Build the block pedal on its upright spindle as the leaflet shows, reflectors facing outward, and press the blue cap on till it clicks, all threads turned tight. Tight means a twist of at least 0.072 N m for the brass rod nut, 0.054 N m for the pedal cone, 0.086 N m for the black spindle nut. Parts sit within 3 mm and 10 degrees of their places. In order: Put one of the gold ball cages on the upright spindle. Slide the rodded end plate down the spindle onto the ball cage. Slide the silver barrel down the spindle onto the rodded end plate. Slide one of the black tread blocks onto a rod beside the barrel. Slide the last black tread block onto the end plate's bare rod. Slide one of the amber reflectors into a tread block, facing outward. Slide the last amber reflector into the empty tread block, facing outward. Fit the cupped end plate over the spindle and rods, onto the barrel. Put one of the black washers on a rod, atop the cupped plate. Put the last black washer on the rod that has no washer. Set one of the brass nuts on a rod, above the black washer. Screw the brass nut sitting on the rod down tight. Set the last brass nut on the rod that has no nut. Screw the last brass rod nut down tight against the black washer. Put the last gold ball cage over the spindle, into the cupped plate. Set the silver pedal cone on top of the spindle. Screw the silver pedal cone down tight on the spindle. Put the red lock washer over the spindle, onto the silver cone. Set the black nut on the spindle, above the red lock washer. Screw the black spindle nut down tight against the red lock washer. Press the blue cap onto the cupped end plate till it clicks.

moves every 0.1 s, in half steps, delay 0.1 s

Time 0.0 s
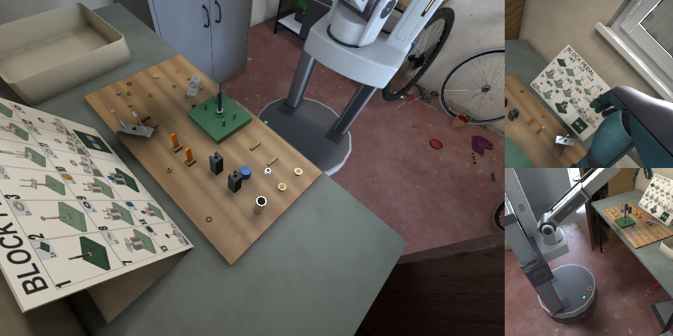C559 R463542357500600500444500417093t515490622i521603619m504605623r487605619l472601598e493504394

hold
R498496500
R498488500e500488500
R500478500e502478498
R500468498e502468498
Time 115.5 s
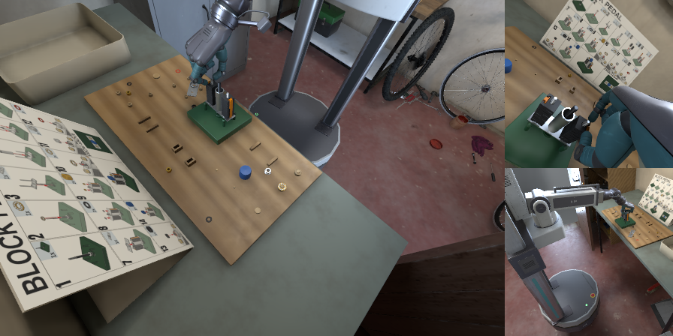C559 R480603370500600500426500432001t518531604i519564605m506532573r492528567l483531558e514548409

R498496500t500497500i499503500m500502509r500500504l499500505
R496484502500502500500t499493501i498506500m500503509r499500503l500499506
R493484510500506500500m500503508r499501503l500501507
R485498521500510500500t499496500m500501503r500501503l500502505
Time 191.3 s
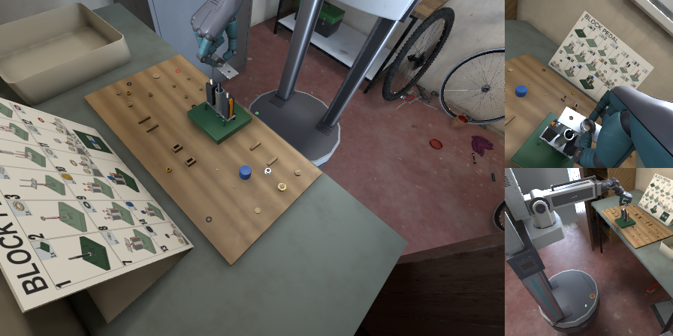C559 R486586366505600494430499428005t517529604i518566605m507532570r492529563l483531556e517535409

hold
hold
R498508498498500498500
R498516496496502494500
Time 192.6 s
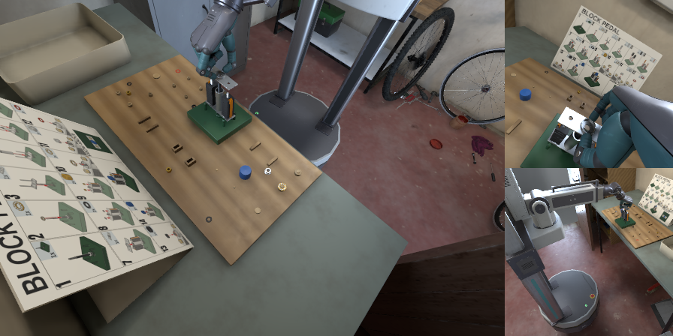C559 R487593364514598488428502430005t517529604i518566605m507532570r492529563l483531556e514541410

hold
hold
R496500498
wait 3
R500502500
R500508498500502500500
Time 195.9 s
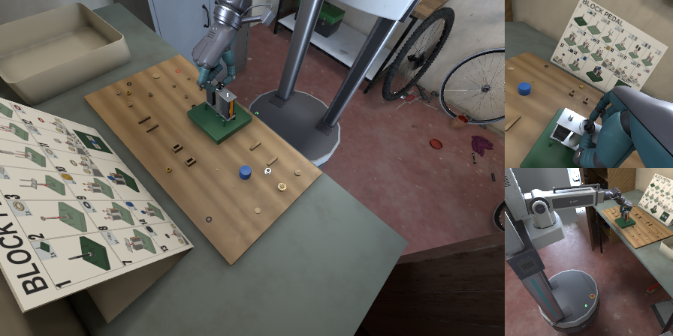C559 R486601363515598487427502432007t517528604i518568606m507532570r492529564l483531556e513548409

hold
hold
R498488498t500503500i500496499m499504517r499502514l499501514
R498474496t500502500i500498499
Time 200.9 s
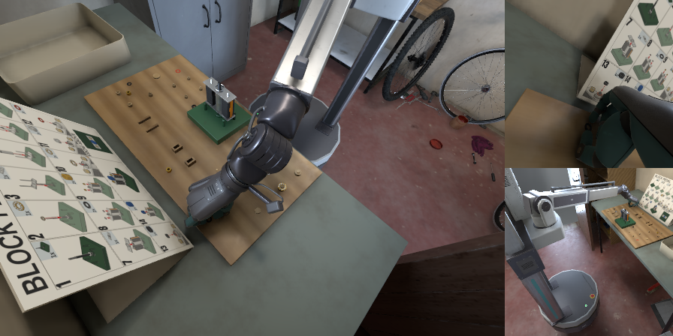C559 R486630290497600498410496457002t517533603i519563604m506536587r491531578l481532570e520574328

hold
Rt500501501i499499500
Rt500504501i500496500
hold
Rt500504501i500496500
Ri501496499
Ri501496499
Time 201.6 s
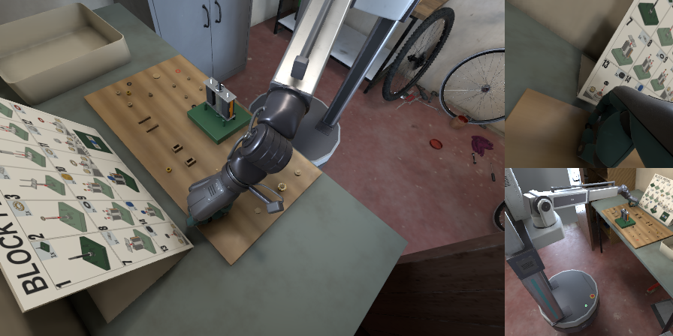C559 R486630290497600498410496457000t517536604i519559604m506536587r491531578l481532570e520575328

Rt501502500i501496499
R496506500t501499500i500498499l501500500
Rt501502499i501496498m500498496r500499496l501499497
Ri500497498l502499496
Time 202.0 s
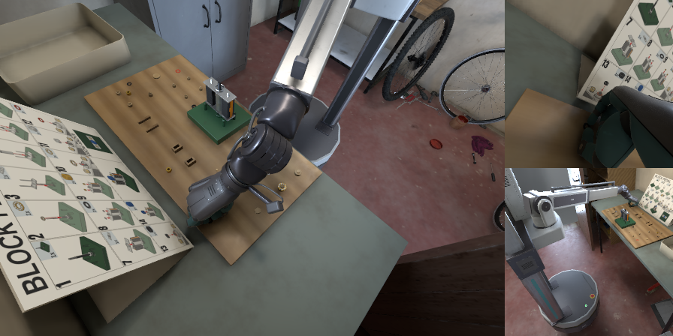C559 R486630290497600498410496457000t517536603i519557604m506536587r491531578l482532570e520575328

Rt501504499i501496498m500498496r500499496
R498506500m500498496r500499496l502500496
Rm500498496r500499496l502500496
Rm500499496r500499496
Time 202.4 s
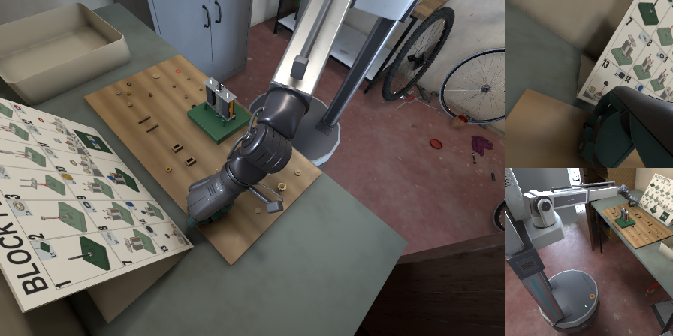C559 R486630290497600498410496457000t518537603i520558604m506534581r491530574l483531565e520575329

Rm500499496r500499496l501499496
R498500500m500499496r500499496l500500497
R498498500
R498492500t500503498i500495497m500500497r500500496
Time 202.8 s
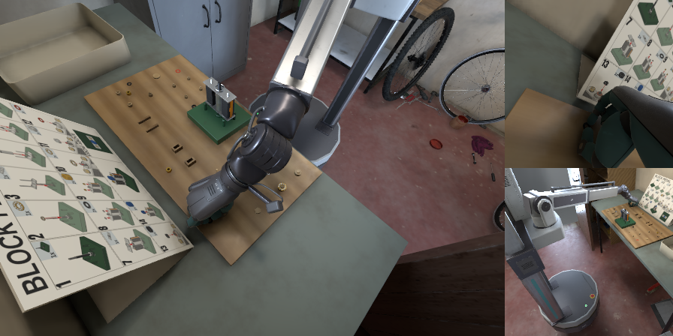C559 R486630290497600498410496457000t518537604i520558604m507532576r492529570l483531560e520574329

R498484504
R497476510
R497472520m500500498r500500497l501500500
R496468530
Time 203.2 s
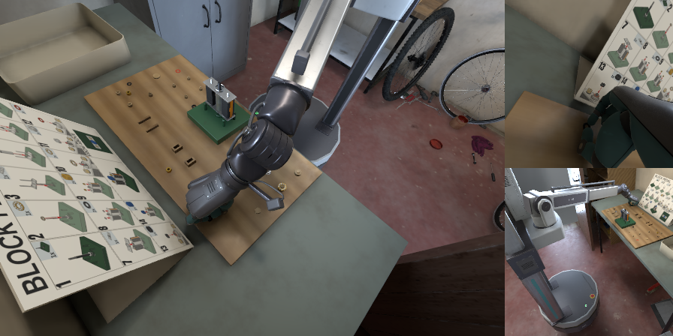C559 R486626291497600498410496457000t518537604i519558604m507532574r492529568l483531559e520570331

R497468540
R497468548
R495466554
R494462558
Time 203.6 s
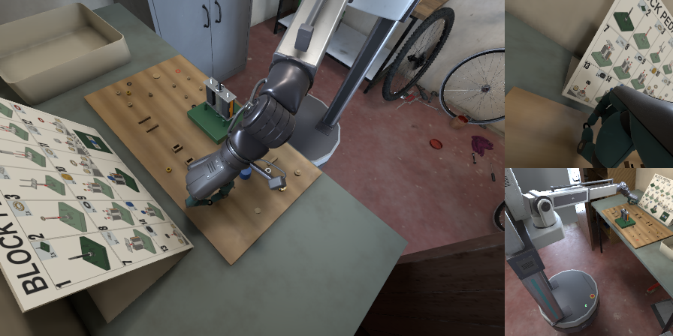C559 R485620300497600498410496457000t518537604i519558604m507532573r492529567l483531559e520564340

R494458566
R493454570
R493450578
R493446584
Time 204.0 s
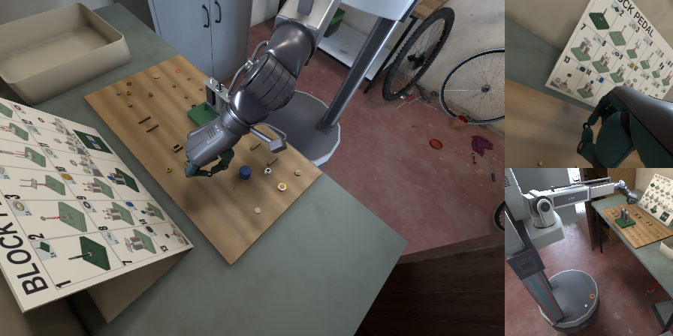C559 R484610314497600498410496457000t518537604i519558604m507532573r492529567l483531558e520555355

R492444586
R492446586502502500500
R492446586
R492448590
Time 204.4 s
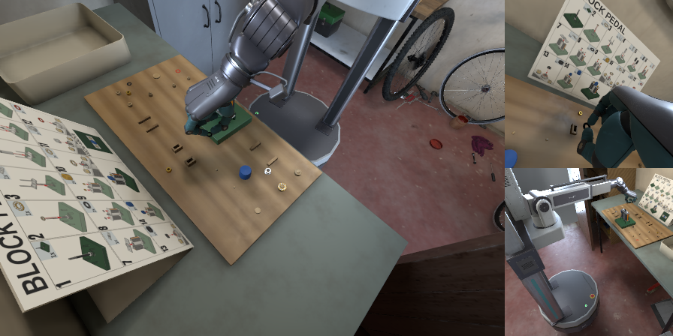C559 R483598332497600498410496458000t518537604i519558604m507532573r492529567l483531558e520545372

R492460594
R492476598
R492492596
R492504594502500502500
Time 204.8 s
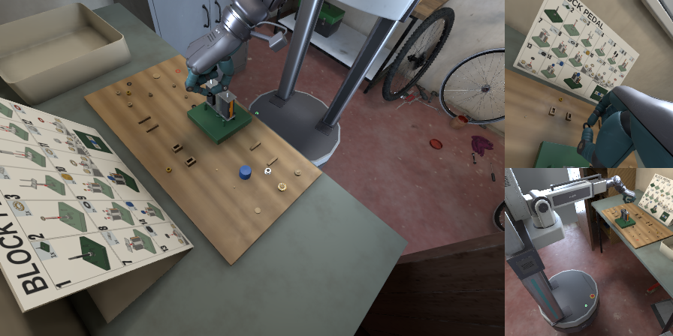C559 R482591353497600498410496458000t518537604i519558604m507532573r492529567l483531558e521540392

R493514580
R494520562
R495524542
R496522524
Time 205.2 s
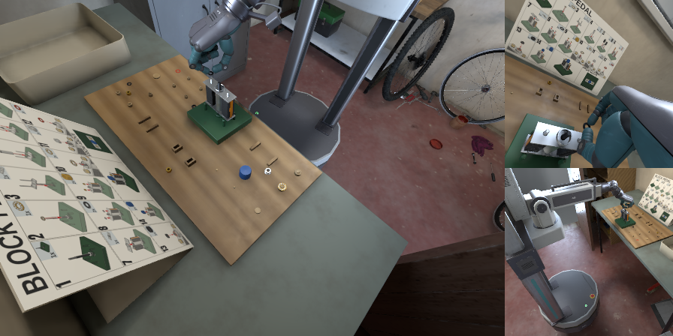C559 R481594368496600498410495457000t518537604i519558604m507532573r492529567l483531558e522543405

R497514510
hold
hold
Rt499503497
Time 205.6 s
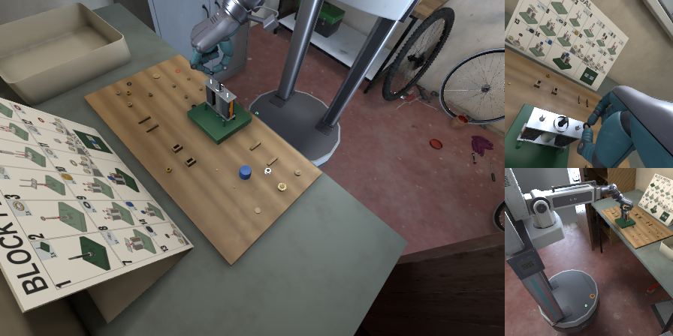C559 R481596371496600498410495458000t518537604i519558604m507532573r492529567l483531558e522544406

R498502498498500498500
R498506496492500493500
R501512492487500489500
R501514492
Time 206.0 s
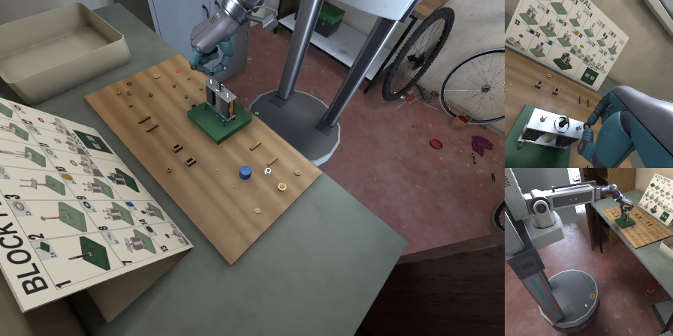C559 R481597370499600495409497458000t517537604i519558604m507532573r492529567l483531558e520545407

R498512496
R498510500
R498512500
R498512500
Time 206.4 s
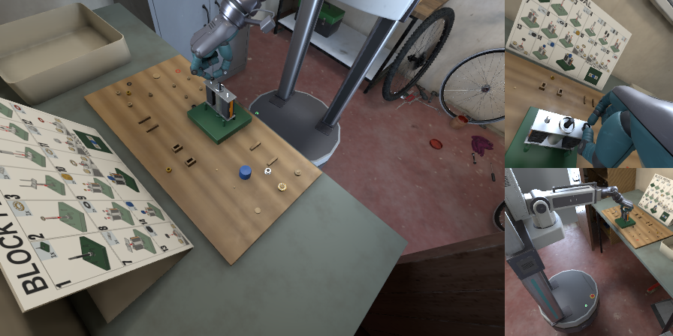C559 R481600369501600492409497458000t517537604i519558604m507532573r492529567l483531558e520547407

R498512500
Rt500502498i501497498m500500501l500500502
Ri501497499m500501503r500501500l500500503
Rm500501504r500501501l500500504
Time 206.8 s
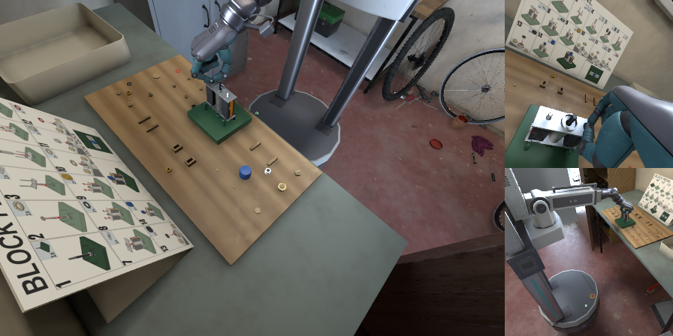C559 R481602369501600492409497458000t517537604i519558604m507532573r492529567l483531559e520548407

Rr500501502
Rt499501499i500497498
Rt499500500i500499499m500500499r500500499l500500499
R498498500t500499500i500500499m500500498l500500498
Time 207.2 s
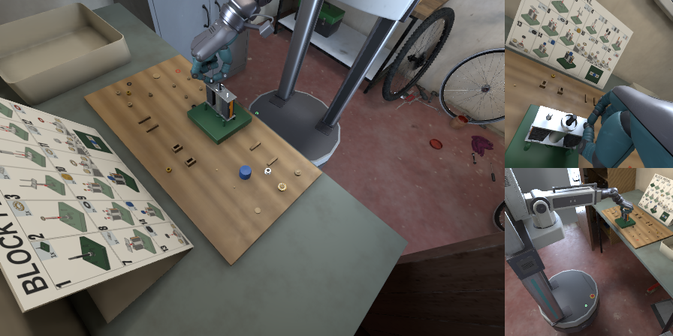C559 R481602369501600492409497458000t517537603i519558604m507533577r492530570l483531562e520548407

Ri500501500
Rt501498500
Rt500498500i500502501
Rt500497501i499504501m500500505r500500503l500500502
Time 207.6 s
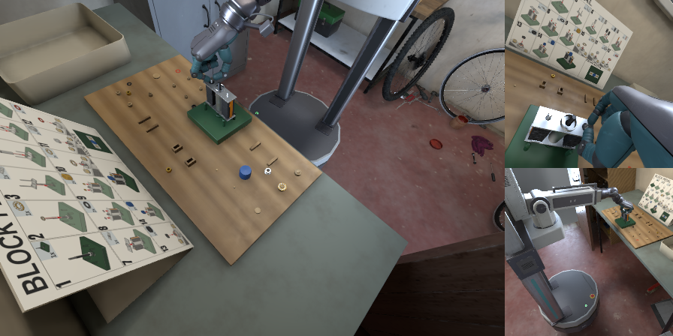C559 R481601369501600492409497458000t518536603i519559604m507533575r492530568l482531560e520548407

Rm500500506
Ri499502500m500502508r499502505l500500506
R498498500t500499500i500501500m500502507r499501507l500501508
R496488500t500499500i500501500m500503505r499501506l500502508
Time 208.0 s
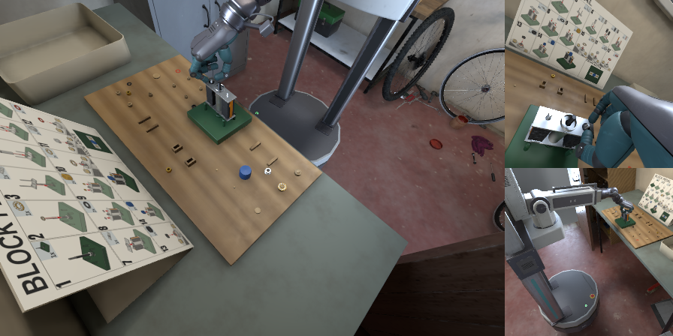C559 R481601369501600492409497458000t517533604i518562605m507535583r492531574l482531565e520548407

R490480501t500499500m500501503
R471488508t500499500m499501502r500500501
R453502517
R434516522
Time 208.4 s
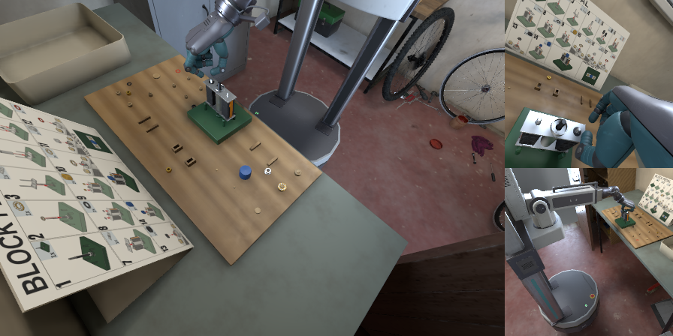C559 R476599371501600492409498458002t518532604i518563605m506536586r491531578l482532569e515546408

R422526525502500502500l500500501
R412534530
R404538534504500502500
R402538534504500504500
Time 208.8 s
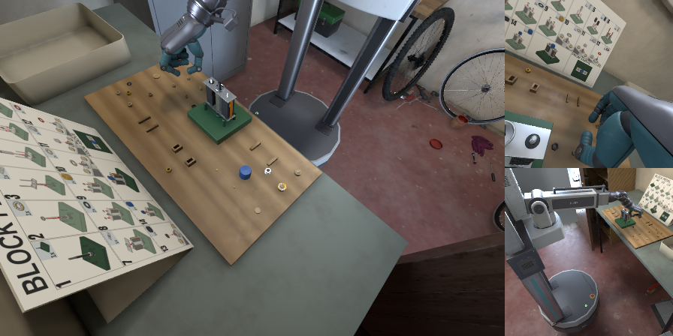C559 R458605377500600494410498457002t518532604i518563605m506536586r491531578l482532570e500552411

R400538534504500504500
R399538536
R399536536504502504500
R402536534
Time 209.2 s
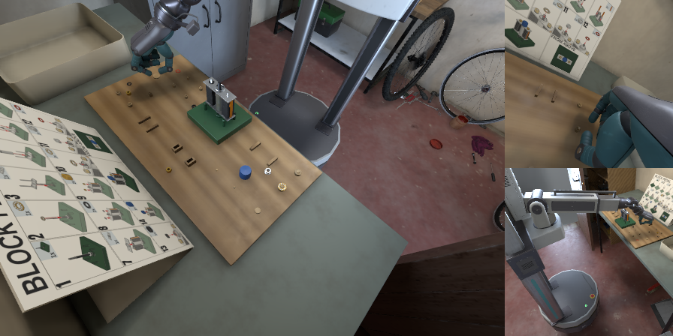C559 R436613385498600496410497457002t518532604i518563605m506536586r491531578l482532570e481559415

R408536532504500504500
R420536529
R436534522
R457532513
